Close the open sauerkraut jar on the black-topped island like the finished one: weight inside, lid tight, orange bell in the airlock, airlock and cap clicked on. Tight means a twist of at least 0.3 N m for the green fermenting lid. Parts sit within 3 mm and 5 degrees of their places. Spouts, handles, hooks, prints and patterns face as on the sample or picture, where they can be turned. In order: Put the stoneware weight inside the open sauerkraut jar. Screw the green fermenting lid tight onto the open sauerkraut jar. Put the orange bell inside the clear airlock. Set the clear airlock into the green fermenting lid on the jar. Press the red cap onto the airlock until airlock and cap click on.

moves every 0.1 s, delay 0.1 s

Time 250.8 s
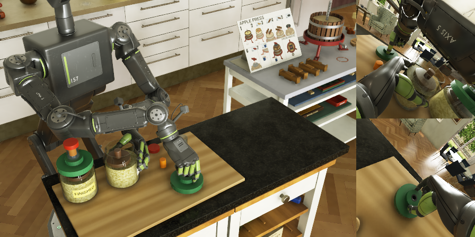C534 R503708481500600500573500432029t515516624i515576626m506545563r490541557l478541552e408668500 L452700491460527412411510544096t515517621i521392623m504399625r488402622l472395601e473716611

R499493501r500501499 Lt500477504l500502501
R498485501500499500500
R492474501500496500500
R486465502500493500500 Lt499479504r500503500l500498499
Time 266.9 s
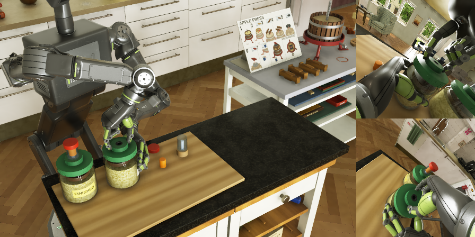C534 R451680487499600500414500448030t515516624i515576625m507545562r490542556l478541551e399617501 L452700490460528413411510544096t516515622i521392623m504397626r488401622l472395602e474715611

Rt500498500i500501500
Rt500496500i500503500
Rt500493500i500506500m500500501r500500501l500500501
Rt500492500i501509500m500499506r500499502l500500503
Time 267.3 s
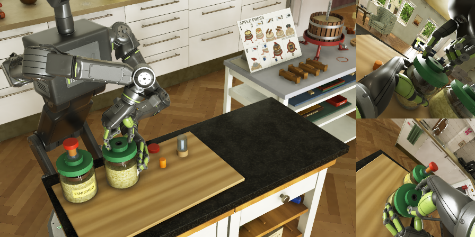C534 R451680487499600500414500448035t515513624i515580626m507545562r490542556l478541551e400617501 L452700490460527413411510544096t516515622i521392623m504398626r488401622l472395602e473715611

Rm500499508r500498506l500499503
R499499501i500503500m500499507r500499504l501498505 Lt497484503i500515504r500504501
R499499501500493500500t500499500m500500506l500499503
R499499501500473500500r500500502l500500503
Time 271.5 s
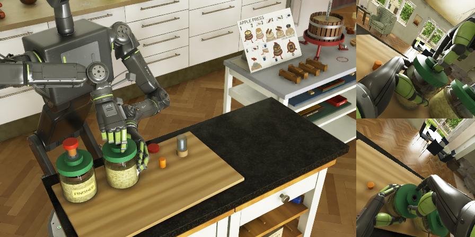C534 R452680487500600500536501407028t515516624i514575625m507544565r490541557l479540552e368618488 L452700490460527413411510544096t516515622i521393624m504397626r488400622l472395602e474715611

R499499502500556501500e549488523
R499499503499556501500t502534490m500501499r499501499l500501499
R499499503499556501500
R499499503500556501500e538508519
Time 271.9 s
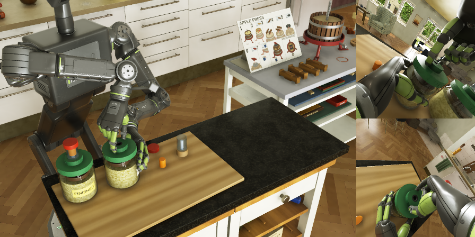C534 R452680487500600500446500416029t509517624i514575625m507545563r490543556l478542551e392615497 L452700490459527413411510545096t515515622i522394624m504397626r488400622l472395602e474715611

R498499503500549500500t510534491
R499498504500529500500t515533491
R499499504501511500500t522533492
Rt525533491i503468489 Lt499484503i499512504m500511501r500504501
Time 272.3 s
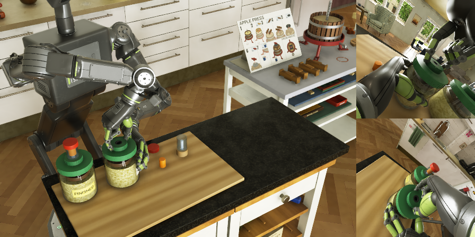C534 R451680487499600499415499447026t499518622i517574625m507545563r490543556l478542551e400617501 L452699491458527414412510546096t514515622i522394624m505397626r488400622l472395602e475715611

Rt527534491
Rt517523497i501479495 Lt500490502i499508502m500507500r500502500
Rt503505500i499494499 Lt500498501i500503501m500502500r500501500
Rt498498500i498501500 Lt499502499i500499499m500498499r500498500l500499499
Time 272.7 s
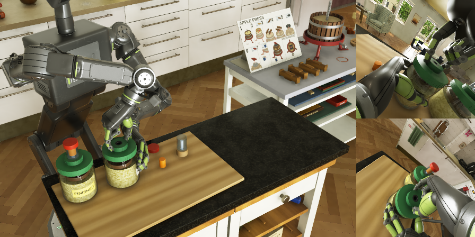C534 R451680487499600499415499447027t501518623i520574626m507545563r490543556l478542551e400617501 L452700491458527414412510546096t515515622i521393624m505397626r488400622l472395602e475715611

Rt498496500i497503500 Lt499502499i501496498m500496499r500497500l500496497
Rt500491500i497505500m500500501r500500501l500500501 Lt500502499i501492496m500492497r500491498l500493495
Rt507486501i497514500m500499505r500499504l500498504 Lt501509495i500486491m500487493r500483492l500488490
Rt512490501i497514499m500498507r501497505l500499503 Lt506512491i499490493m500487492l500491493
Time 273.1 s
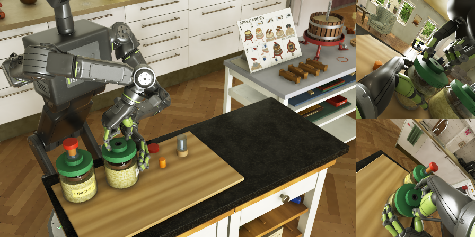C534 R451680487499600500415499448040t501509623i517584626m507545564r490542557l478541552e400617501 L452700490460527413411510544096t514523618i522386619m505389623r488390620l472388596e474715611

Rt511495501i497509499m500498508r500498506l501498505 Lt502507494i499495496m499491494
Rt508500501i499499500m500500506r500499503l500500503 Lt499500498r500495497
Ri500496500m500500504r500500502l500500503
Rt503501500r500500502l500500502 Lt498497502m500499500
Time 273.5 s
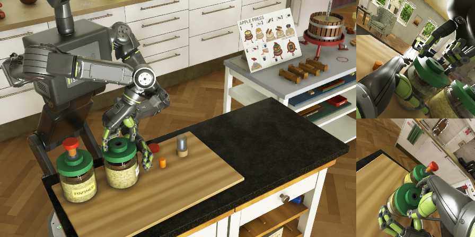C534 R451680487499600500414500448048t513505624i515591625m507543572r490540562l478540557e400617501 L452700490460527413411510544096t516529613i521381615m504380617r488380614l472383592e474716611

Ri500498500
R499499501500496500500t501500500m500500501r500500502l501500501 L500498502
R499498501500483500500r500500502l501500501 L502497507
R499497501500471500500 L506496514
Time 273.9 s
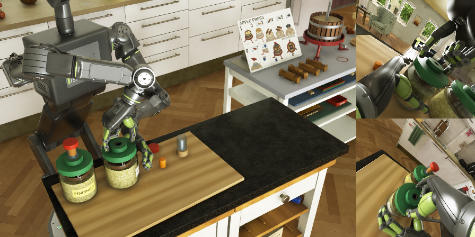C534 R451680487499600500417500444046t515505624i515588625m507543574r490540565l478540558e399617501 L452699491460527413411510544096t515526615i521381615m504379617r488379613l472383592e474716611

R499497501500466500500l500499501 L510494523
R499496502500470499500 L514491530e519495526
R500493502500483499500 L516490534
R500488501500495500500 L514491531
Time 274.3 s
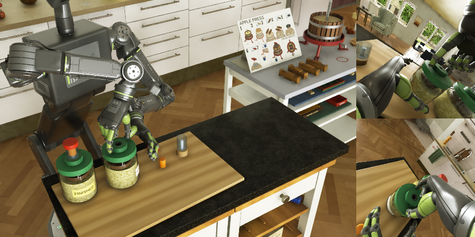C534 R451679487500600500450500414046t515505624i515588625m507543574r490540566l478539560e392613498 L458697501460527412411510544096t515526615i521381615m504379617r488379613l472383592e479715619

R500480500 L510493522
R499476500 L506495513
R499480501 L502497506
R498487501 L499499502
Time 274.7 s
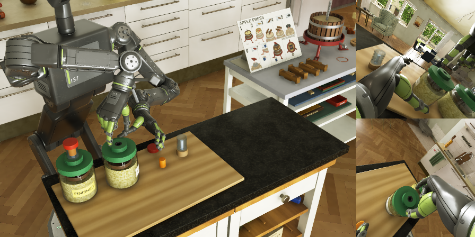C534 R452671487500600500451500413046t515505624i515588625m507543574r490540566l478539560e390610499 L462695509460527412411510544096t515526615i521381615m504379617r488379613l472383592e483713628

hold
hold
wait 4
R500499501
hold
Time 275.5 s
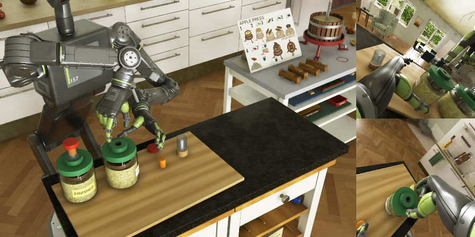C534 R451669487499600500451500413046t515505624i515588625m507543574r490540566l478539560e389609500 L462695509460527412411510544096t515526615i521381615m504379617r488379613l472383592e484713629

hold
hold
Lt500499500i499501501m500503501
Lt501496503i498504504m500526503r499512504l500503503
Lt501491506i496509507m500559489r499551500l501526513
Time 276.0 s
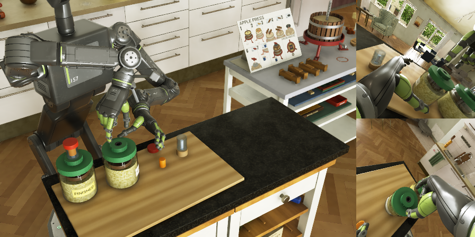C534 R452669487499600500451500413046t515505624i515588625m507543574r490540566l478539560e390609500 L462695509460527412411510544096t515525616i520382617m504388619r488382615l472383593e484713629

Lt501489507i496512507m502567465r501572476l505563505
Lt500490505i496510505m503545458r503561452l507572473
Lm502518470r502528459l506547457
Lr501507476l502514465
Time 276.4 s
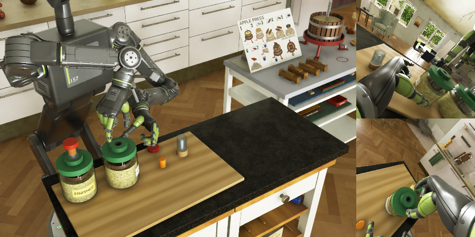C534 R452669487499600500451500413046t515505624i515588625m507543574r490540566l478539560e390609500 L462695509460527412411510544075t515514622i516394623m506454582r489458581l478457585e484713629

Lm500501496l500501488
Lr501500496l501500498
R497498500e499497502 L500499500501500500500t500486501i500509501l501500497
R494495498499500498500 L503499500503498500500t500483501i500512501
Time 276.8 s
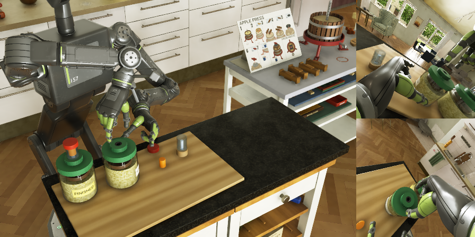C534 R452669487499600500451500413046t515505624i515588625m507543574r490540566l478539560e390609500 L462695509460527413411510544070t515512623i515397624m506456575r490460567l479462563e484713629

R489490495498500496500 L506500499506495499500t500485501i500511500
R482483491496500493500 L509501497510491499500t499487500e504493483
R475476486495500491500 L512501496513489500500t500486500i500508499
R468471482494500489500 L513501496514488500500t500488500i500511500
